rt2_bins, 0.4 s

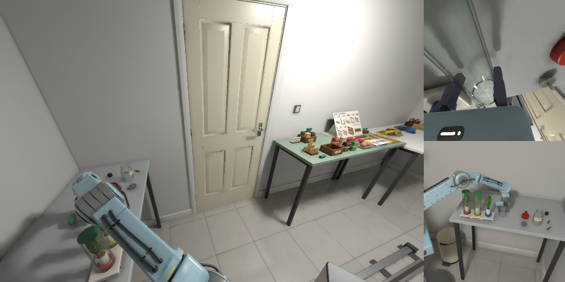R 762 -36 894, 10 -15 -98, 81 -56 16, 55. Base. Camera -10 107 1541, 49 -76 -43, -84 -54 0

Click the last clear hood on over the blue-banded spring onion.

0 123 130 169 152 125 135 98 128 128 128
